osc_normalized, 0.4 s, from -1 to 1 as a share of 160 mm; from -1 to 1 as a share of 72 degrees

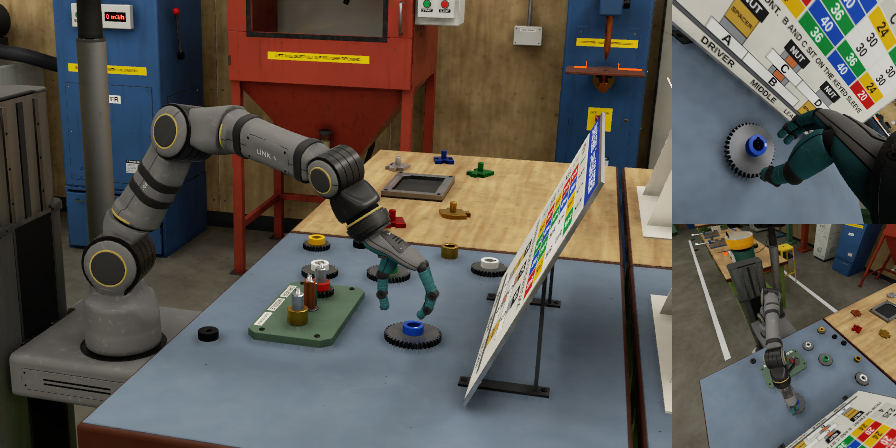R 583 -132 56, 0 0 -100, 98 -17 0, 45, tips 13 10 105, 20 68 105, 6 68 105. Base. Camera 818 -1370 558, -25 92 -29, 96 27 1

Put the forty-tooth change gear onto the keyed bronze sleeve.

[0.054, 0.072, -0.164, 0.000, 0.000, 0.000, 0.14, 0.000, 0.059, -0.007, 0.000, -0.033, 0.000, 0.000, -0.035, -0.007, 0.000, 0.000, 0.000]
